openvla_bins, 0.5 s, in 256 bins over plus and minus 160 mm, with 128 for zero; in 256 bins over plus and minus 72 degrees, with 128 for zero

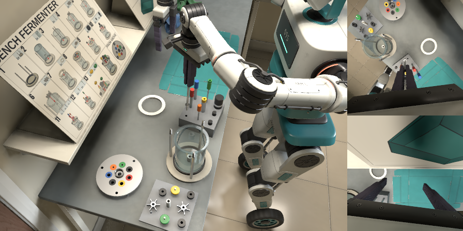R -33 -330 1226, 0 64 77, 41 -70 58, 128. L 54 -119 1003, -1 63 78, -60 -62 50, 7. Base. Camera 973, 0 -63 -77

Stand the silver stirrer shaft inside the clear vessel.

128 128 128 128 128 128 255 131 158 43 128 122 121 0 128 128 128
